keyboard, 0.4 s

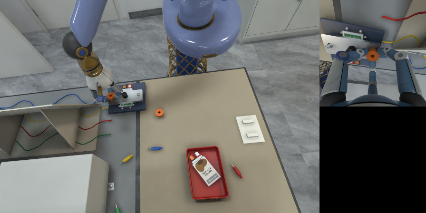R -259 567 380, 0 100 0, -96 0 27, 25, tips 0 -21 145, 18 10 145, -18 10 145. Base. Camera 620, -10 87 49, 99 12 0

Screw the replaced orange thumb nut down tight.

> e49 x15
